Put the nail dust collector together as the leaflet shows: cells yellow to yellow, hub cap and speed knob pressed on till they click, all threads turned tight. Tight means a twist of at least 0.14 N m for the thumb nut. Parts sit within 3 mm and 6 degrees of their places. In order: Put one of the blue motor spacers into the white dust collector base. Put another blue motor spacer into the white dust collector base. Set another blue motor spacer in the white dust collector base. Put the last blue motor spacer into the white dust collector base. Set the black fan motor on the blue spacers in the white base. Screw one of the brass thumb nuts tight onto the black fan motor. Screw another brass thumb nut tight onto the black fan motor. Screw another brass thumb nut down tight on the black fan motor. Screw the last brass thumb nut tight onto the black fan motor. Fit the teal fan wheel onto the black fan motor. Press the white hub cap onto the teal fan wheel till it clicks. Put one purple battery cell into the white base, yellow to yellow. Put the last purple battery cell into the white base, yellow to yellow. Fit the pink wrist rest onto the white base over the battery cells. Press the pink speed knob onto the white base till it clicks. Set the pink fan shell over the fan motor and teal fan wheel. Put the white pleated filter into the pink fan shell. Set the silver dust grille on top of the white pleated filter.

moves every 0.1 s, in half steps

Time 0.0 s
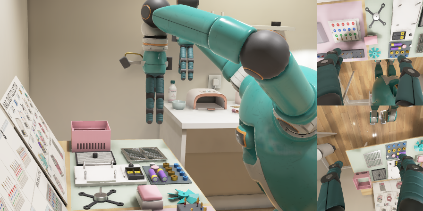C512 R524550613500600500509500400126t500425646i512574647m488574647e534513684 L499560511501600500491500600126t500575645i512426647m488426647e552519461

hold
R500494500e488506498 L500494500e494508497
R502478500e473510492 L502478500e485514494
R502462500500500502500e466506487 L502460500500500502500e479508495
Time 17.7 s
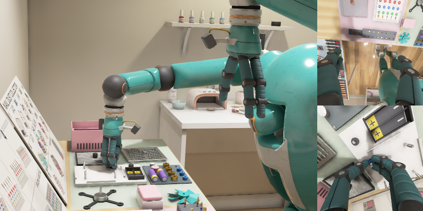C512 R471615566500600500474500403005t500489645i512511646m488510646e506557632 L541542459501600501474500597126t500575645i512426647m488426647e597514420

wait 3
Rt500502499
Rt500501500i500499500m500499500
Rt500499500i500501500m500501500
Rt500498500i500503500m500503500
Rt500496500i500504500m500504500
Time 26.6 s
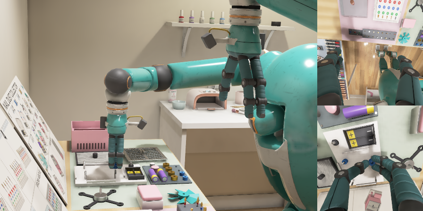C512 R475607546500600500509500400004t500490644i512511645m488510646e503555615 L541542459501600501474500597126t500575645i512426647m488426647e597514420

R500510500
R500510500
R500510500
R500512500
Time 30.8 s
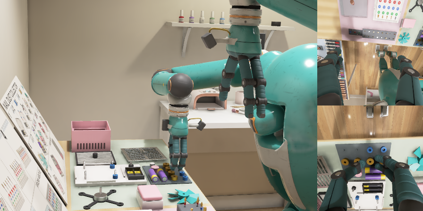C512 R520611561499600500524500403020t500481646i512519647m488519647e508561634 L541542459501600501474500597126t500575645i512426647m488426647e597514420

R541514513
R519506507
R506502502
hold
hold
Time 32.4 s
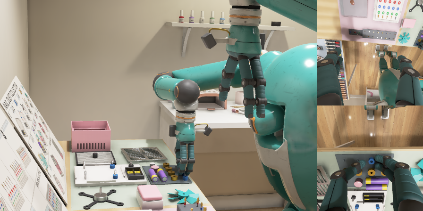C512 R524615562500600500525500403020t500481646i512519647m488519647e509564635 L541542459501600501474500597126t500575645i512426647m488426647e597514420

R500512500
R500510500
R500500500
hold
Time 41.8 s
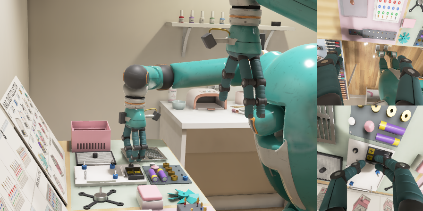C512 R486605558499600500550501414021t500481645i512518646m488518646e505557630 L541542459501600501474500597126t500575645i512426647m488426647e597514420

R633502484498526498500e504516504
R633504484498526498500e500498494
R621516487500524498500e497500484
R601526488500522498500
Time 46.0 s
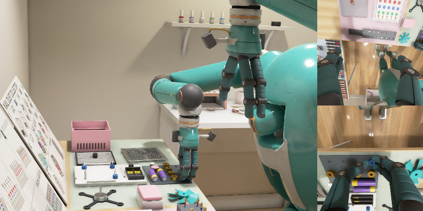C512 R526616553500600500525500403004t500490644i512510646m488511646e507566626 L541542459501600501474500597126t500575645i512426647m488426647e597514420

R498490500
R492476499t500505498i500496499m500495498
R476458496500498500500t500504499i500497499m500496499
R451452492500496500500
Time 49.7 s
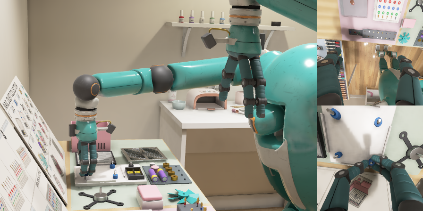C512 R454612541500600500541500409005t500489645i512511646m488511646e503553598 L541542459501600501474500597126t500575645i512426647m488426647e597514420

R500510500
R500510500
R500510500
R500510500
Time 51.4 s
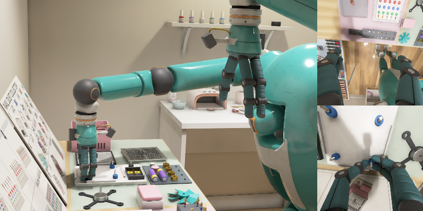C512 R454615541500600500541500409007t500488646i512512646m488512646e503555598 L541542459501600501474500597126t500575645i512426647m488426647e597514420

Rt500496500i500504500m500504500
Rt500493500i500506500m500505500
Rt500493500i500504500
Rt500494500
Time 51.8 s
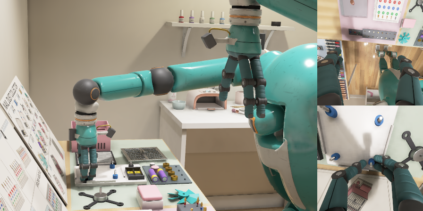C512 R454615540500600500541500409016t500483646i512516646m488516646e503555598 L541542459501600501474500597126t500575645i512426647m488426647e597514420

Rt500498500
Rt500501500m500501500
R500494500m500501500
R500486500
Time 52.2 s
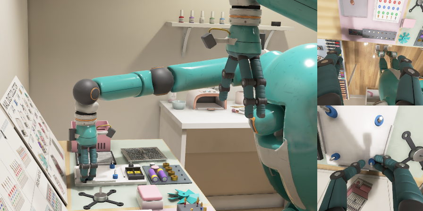C512 R454614541500600500541500409020t500480645i512517646m488518646e503555598 L541542459501600501474500597126t500575645i512426647m488426647e597514420

R502470498
R504456496
R509452481500502500500
R519458462500504500500
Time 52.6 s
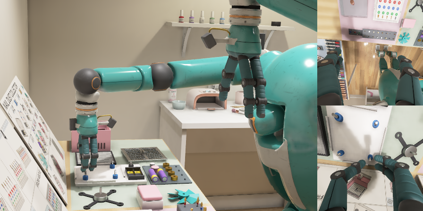C512 R455607540500600500541500409020t500481645i512517646m488518646e503551597 L541542459501600501474500597126t500575645i512426647m488426647e597514420

R533476437500506500500
R544492416500508500500
R546510412500510500500
R542524421500508500500
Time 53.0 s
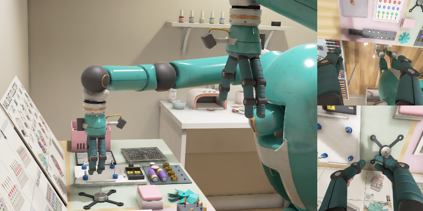C512 R464604523500600500536500407020t500481645i512517646m488518646e505550586 L541542459501600500474500597126t500575645i512426647m488426647e597514420

R532528439500506500500
R519522462500504500500
R511512481
R504506494
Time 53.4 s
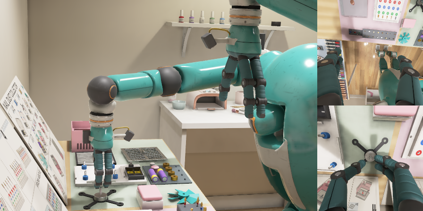C512 R469608514500600500533500405020t500481645i512517646m488518646e508552577 L541542459501600500474500597126t500575645i512426647m488426647e597514420

hold
hold
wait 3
Rt500494500i500507500m500506500
R502504502500502500500t500489500i500511500m500511500
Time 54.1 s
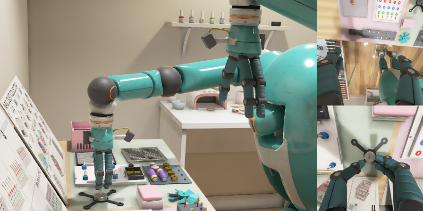C512 R469609514500600500533500405026t500478646i512521646m488521646e508552577 L541542459501600501474500597126t500575645i512426647m488426647e597514420

R502508504i500510500
R500510504500502500500
R500510502
R500512500
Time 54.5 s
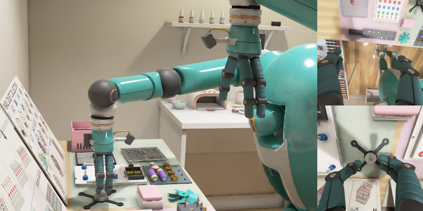C512 R469611514500600500531500405042t500470646i512528646m488529646e508553578 L541542459501600501474500597126t500575645i512426647m488426647e597514420

R500512500
R500512500
R500512500
R500512500
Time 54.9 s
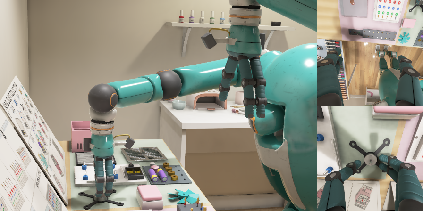C512 R469613514500600500531500405042t500470646i512529646m488529646e508555578 L541542459501600501474500597126t500575645i512426647m488426647e597514420

R500512500
R500512500
R500512500
R500510500
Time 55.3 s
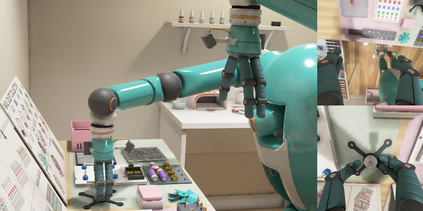C512 R469616514500600500531500405042t500470646i512529646m488529646e509556578 L541542459501600501474500597126t500575645i512426647m488426647e597514420

R500510500
R500512500
R500512500
hold
R500500500
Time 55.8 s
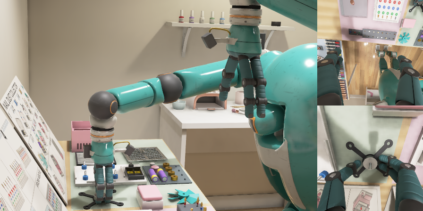C512 R469618514500600500531500405041t500470646i512528646m488529646e509557578 L541542459501600501474500597126t500575645i512426647m488426647e597514420

Ri500501501
hold
Ri500502501m500501501
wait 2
Rt500505500i500495500m500495500
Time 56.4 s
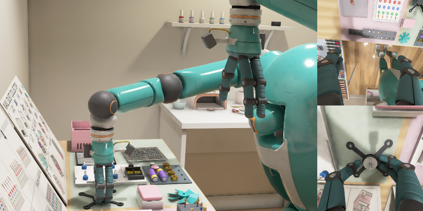C512 R469617514500600500531500405042t500470646i512529647m488529647e509557578 L541542459501600501474500597126t500575645i512426647m488426647e597514420

hold
Rt500505500i500494500m500494500
Rt500505500i500495500m500494500
Rt500505500i500495500m500495500
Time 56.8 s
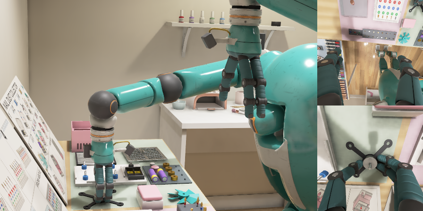C512 R469617514500600500531500405031t500476646i512524647m488523647e509557578 L541542459501600501474500597126t500575645i512426647m488426647e597514420

Rt500500499i500499500m500494500
R498502502t500504499i500496499m500497499
Rt500508498i500493498m500494498
Rt500513496i500490497m500491497
hold
R500498500
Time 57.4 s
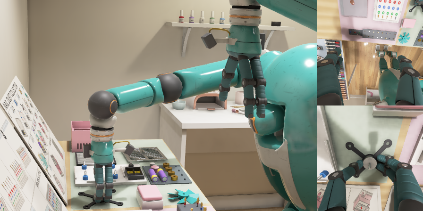C512 R469617514500600500531500405030t500476645i512524647m488523647e509557578 L541542459501600501474500597126t500575645i512426647m488426647e597514420

R500492500m500490497
R500482506
R497466516
R495456536500502500500
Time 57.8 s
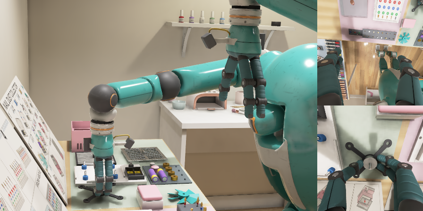C512 R469612517500600500531500405030t500477645i512524647m488523647e508556580 L541542459501600501474500597126t500575645i512426647m488426647e597514420

R491452561500506500500
R486458587500508500500
R482470610500508500500
R481486618500510498500
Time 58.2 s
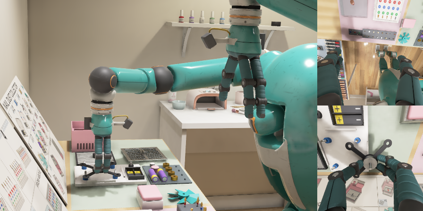C512 R465604537499600500526500403030t500477645i512524647m488523647e503554599 L541542459501600501474500597126t500575645i512426647m488426647e597514420

R484500604500508498500
R488510579500506500500e501502570
R492514553502504500500
R494510529
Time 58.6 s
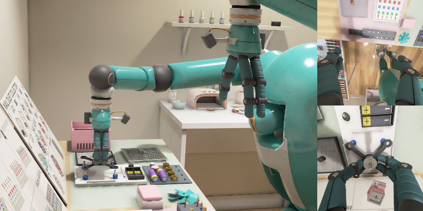C512 R463606552499600500521500402030t500477645i512524647m488523647e503555615 L541542459500600501474500597126t500575645i512426647m488426647e597513420

R499506510
hold
hold
R500500500
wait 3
R500500498498502500500
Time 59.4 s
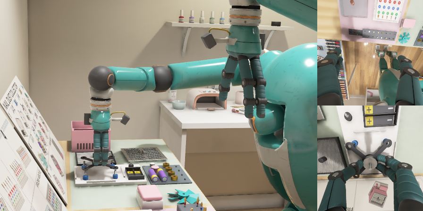C512 R463607553500600500521500402030t500477645i512524647m488523647e503556616 L541542459501600501474500597126t500575645i512426647m488426647e597514420

R502500498494504498500
R504500498494504498500
R502506498
R500510500
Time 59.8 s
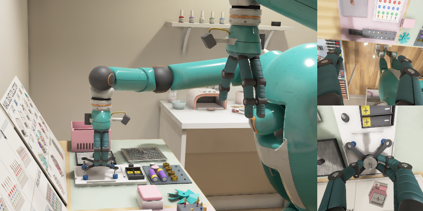C512 R463607552501600497519497402030t500477645i512524647m488523647e503557617 L541542459501600501474500597126t500575645i512426647m488426647e597514420

R500512500
R500510500
R500510500
R500510500
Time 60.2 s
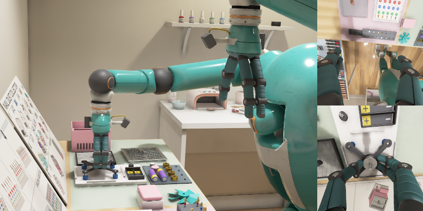C512 R463610552501600497519497402030t500477645i512524647m488523647e503558617 L541542459501600501474500597126t500575645i512426647m488426647e597514420

R500510500
R500510500
R500510500
R500510500
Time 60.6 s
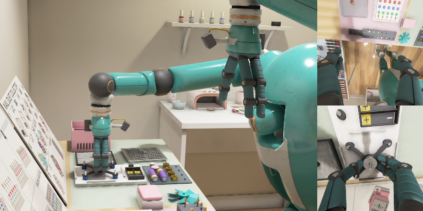C512 R463612552501600497519497402030t500477645i512524647m488523647e504559617 L541542459501600501474500597126t500575645i512426647m488426647e597514420

R500510500
R500500500
hold
hold
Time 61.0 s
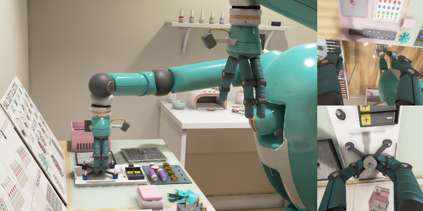C512 R463612552501600497519497402030t500477645i512524647m488523647e504559617 L541542459501600501474500597126t500575645i512426647m488426647e597514420

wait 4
Rt500508498i500493498m500493498
Rt500501499i500498499m500499499
Rt500496500i500503499m500504499
Rt500495500
Ri500503500m500505500
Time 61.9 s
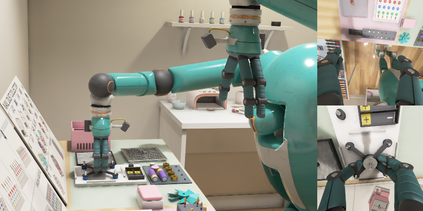C512 R463612552501600497519497402035t500474645i512525646m488525646e504559617 L541542459501600501474500597126t500575645i512426647m488426647e597514420

Rm500502500
R500496500
R500490500
R502478502500498500500
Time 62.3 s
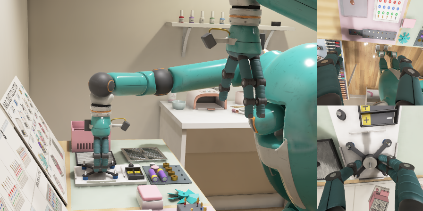C512 R463611552501600497519497402038t500472645i512527647m488527646e504559617 L541542459501600501474500597126t500575645i512426647m488426647e597514420

R506470504500494500500
R521466510500480500500
R542468521500462500500
R563478533502442500500
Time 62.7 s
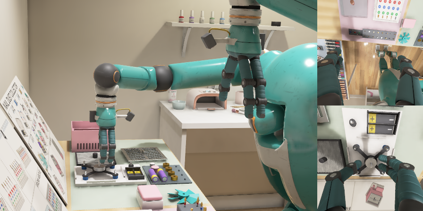C512 R468604555500600497534497406039t500472645i512527647m488527646e504556622 L541542459501600501474500597126t500575645i512426647m488426647e597514420

R583488542502424498500
R596500549502410498500
R604510552502404500500
R606520554502402500500
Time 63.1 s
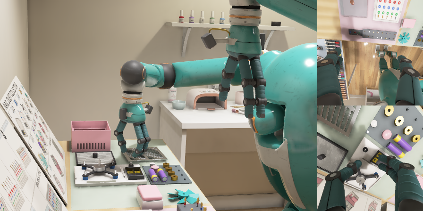C512 R487604565500600499583499444039t500471645i512527647m488527646e508556637 L541542459501600501474500597126t500575645i512426647m488426647e597514420

R604528552502404498500
R594534545502414498500
R577532538502428500500e526498546
R554524528500450500500
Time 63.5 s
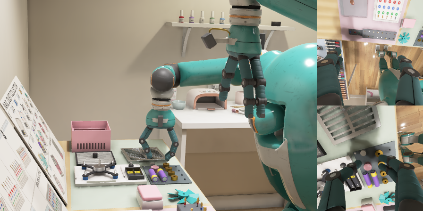C512 R507610575500600500600500505039t500471645i512527647m488527646e514557650 L541542459501600501474500597126t500575645i512426647m488426647e597513420

R533514518500468498500
R517508507
R504502502500496500500
hold
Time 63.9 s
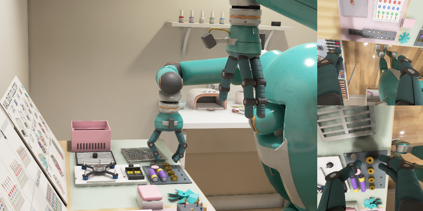C512 R512612578500600500598500519039t500471645i512527647m488527646e516557653 L541542459501600501474500597126t500575645i512426647m488426647e597513420

hold
hold
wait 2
R500502498t500504500i500495500m500496500
R498504496
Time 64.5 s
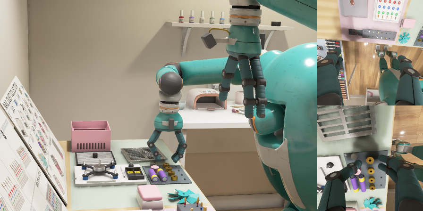C512 R512612578500600500598500519037t500472645i512526647m488526646e516557653 L541542459501600501474500597126t500575645i512426647m488426647e597513420

R496508496t500504500i500495500m500496500
R498510498t500504500i500495500m500496500
R500512498t500504500m500496500
R500512500t500501500i500499500m500499500
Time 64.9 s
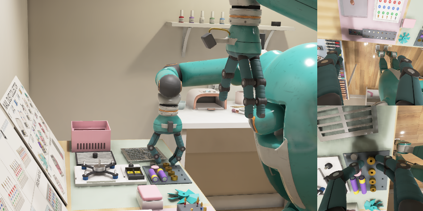C512 R511614577500600500598500519025t500478645i512520647m488521646e516558652 L541542459501600501474500597126t500575645i512426647m488426647e597513420

R500512500t500507498i500494498m500494499
R500512500t500501500i500499500m500499500
R500512500t500506499i500495499m500496499
R500512500t500499501i500501501m500500501
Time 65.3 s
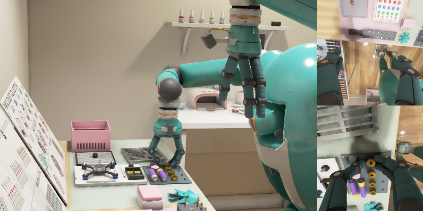C512 R511617577500600500598500519018t500482644i512517646m488518646e516559652 L541542459501600501474500597126t500575645i512426647m488426647e597513420

R500500500i500502501m500501501
Rt500497501i500503501
Ri500503501m500502501
Rm500502501
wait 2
